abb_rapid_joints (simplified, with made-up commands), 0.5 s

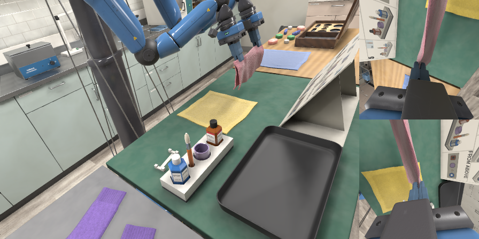R joints -36 17 101 -16 -106 -43, 507 20 199, 33 -10 -94, 89 -29 34, 4. L joints 0 14 107 6 -102 -106, 563 194 198, 33 -11 -94, -89 29 -34, 4. Torso joints 797. Base. Camera 615 -828 507, -36 75 -56, 93 34 -15
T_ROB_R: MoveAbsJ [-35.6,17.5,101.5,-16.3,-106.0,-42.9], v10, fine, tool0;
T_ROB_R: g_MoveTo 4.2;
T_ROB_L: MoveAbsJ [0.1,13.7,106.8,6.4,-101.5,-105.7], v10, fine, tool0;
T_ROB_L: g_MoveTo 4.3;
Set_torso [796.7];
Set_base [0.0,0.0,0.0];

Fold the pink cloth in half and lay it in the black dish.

T_ROB_R: MoveAbsJ [-35.9,17.3,102.0,-16.7,-106.1,-42.9], v400, fine, tool0;
T_ROB_R: g_MoveTo 1.9;
T_ROB_L: MoveAbsJ [0.1,13.3,107.5,6.4,-101.6,-105.7], v400, fine, tool0;
T_ROB_L: g_MoveTo 2.9;
Set_base [57.2,-21.0,-14.4];
